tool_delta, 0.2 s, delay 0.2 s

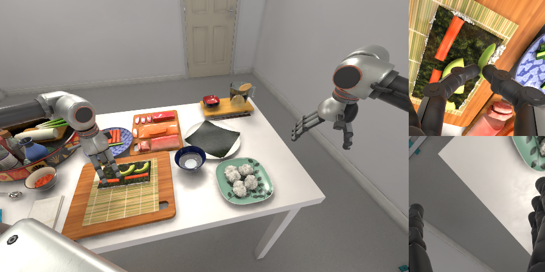R 365 399 420, 0 100 0, -93 0 38, 126, tips 0 -75 145, 23 74 147, 0 74 147, -23 74 147. L -366 536 440, -1 100 1, -55 -2 83, 2, tips 0 16 145, 23 -99 133, 0 -4 147, -23 -98 133. Camera 623, 0 68 74, 100 0 0

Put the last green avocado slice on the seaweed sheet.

R500500500 L498494513500500500498t500498500i500500500m500502499r500501500
